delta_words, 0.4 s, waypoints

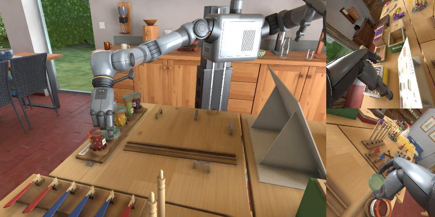R -170 334 567, 0 100 0, 5 0 -100, 35, tips 16 10 124, 26 78 125, 6 44 65, -13 41 57. L 474 74 685, 0 100 0, -25 0 97, 96, tips 17 13 122, 29 -106 123, 6 -107 125, -18 -107 121. Base. Camera 458, 0 41 91, 100 0 0

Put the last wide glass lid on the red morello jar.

R left 60 up 10 away 41 ccw 2 close 14t502512499i499488498m500501499r500501499 L right 0 B500500500
